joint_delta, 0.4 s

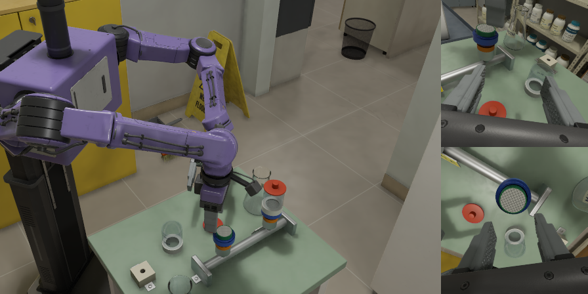R joints 134 31 36 88 107 83 4, 555 -237 164, -1 0 -100, 5 -100 0, 53. L joints 78 34 85 101 -42 -18 126, 496 -109 130, 13 -94 -30, -99 -14 0, 76. Torso joints 753. Base. Camera 744 -953 955, -19 76 -62, 96 28 4

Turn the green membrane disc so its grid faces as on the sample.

R484451475417549505754500 B500500500
